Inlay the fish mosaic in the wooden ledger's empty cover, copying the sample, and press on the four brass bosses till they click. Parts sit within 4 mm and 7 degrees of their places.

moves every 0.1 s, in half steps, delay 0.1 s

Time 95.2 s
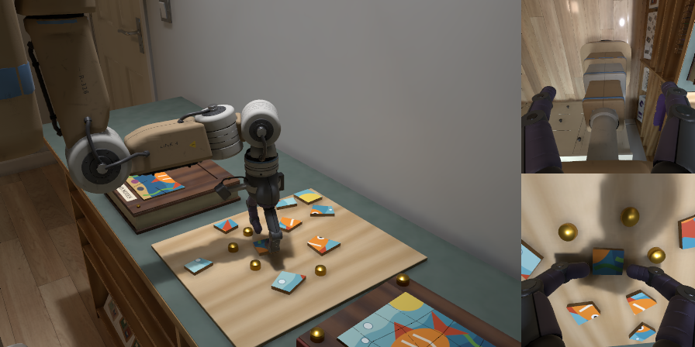C526 R498627445500600500464500593040t500472630i500528631e435572423 L342551446500600500584500555126t500575646i500426647e300470414

R500514500
R500508498
R500504498
R500502498500500500500
hold
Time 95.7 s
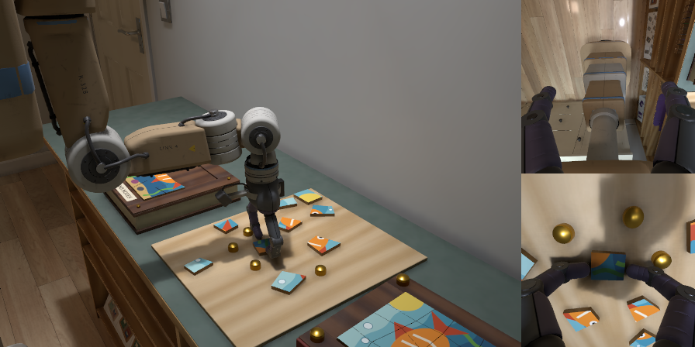C526 R498630445500600500463500593040t500472630i500528631e435572424 L342551446500600500584500555126t500575646i500426647e300470414

hold
Rt500505500i500495499
hold
Rt500505500i500495500
Rt500499500i500499500
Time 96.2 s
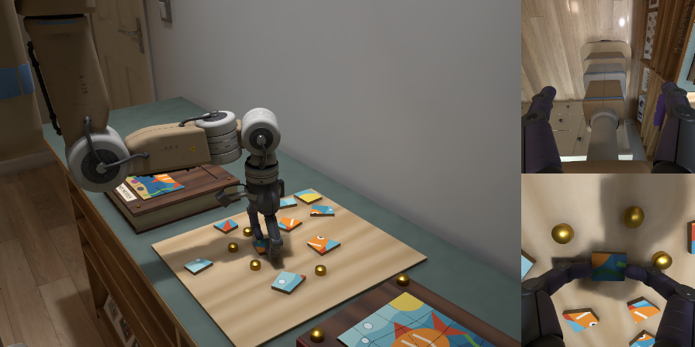C526 R498630445500600500463500593033t500475630i500525631e435572424 L342551446500600500584500555126t500575646i500426647e300470414

Rt500502498i500494497
Ri500493497
Rt500505498i500492497
R500496498i500492497
R500492498t500506498i500491497
R500486498t500507497i500490496
R499480496i500489496
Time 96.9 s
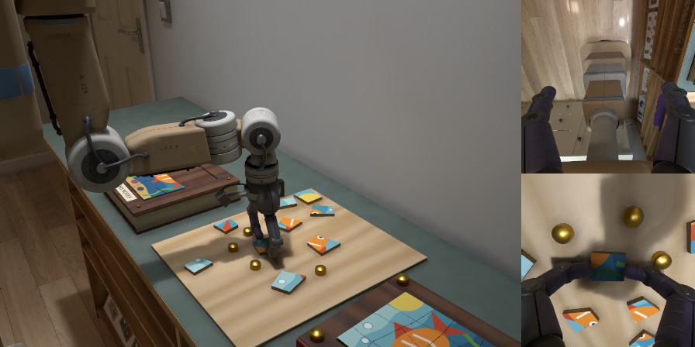C526 R498630445500600500463500593033t500474630i500524630e435572424 L342551446500600500584500555126t500575646i500426647e300470414

R498478496t500508497i500488495
R498478498
R500482498t500509496i500486494
R502486498
Rt500510495i500484493
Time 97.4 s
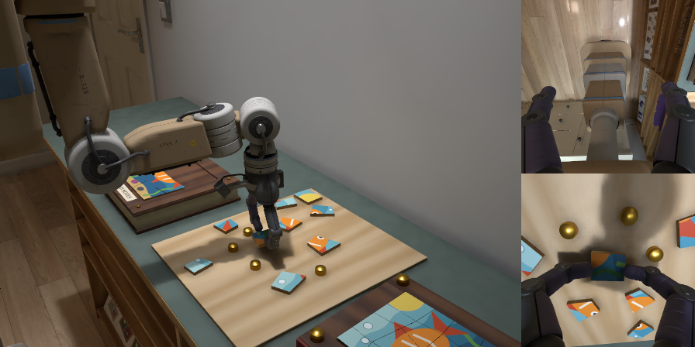C526 R498625445501600500463500593033t500475630i500524630e435572422 L342551446500600500584500555126t500575646i500426647e300470414

hold
hold
R489496506500494500500
R478494517500486500500
R468492530500476500500
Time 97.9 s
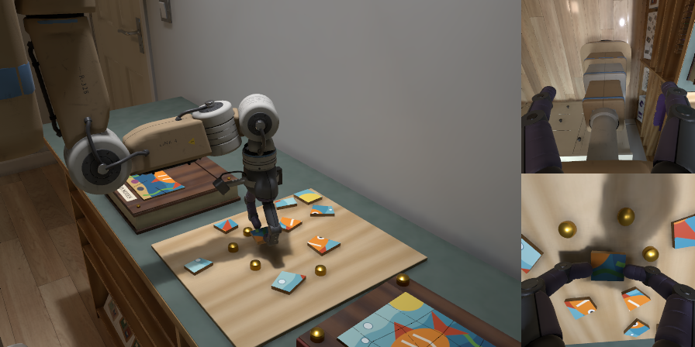C526 R496624447501600500458501591033t500475630i500524630e434572421 L342551446500600500584500555126t500575646i500426647e300470414

R457488542500466502500
R448480549502458502500
R441474556502454500500
R439472560500452500500
R437474561500452502500
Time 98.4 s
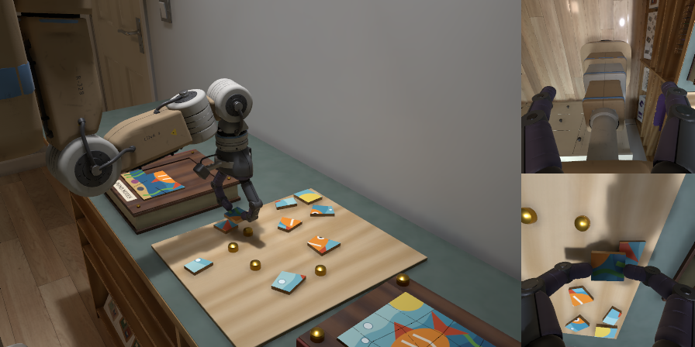C526 R482619462501600499426501568033t500475630i500524630e431572419 L342551446500600500584500555126t500575646i500426647e300470414

R437478561502452502500
R437484561502452502500e502502512
R437490562500452502500
R437494562500450502500
R435496563502450502500
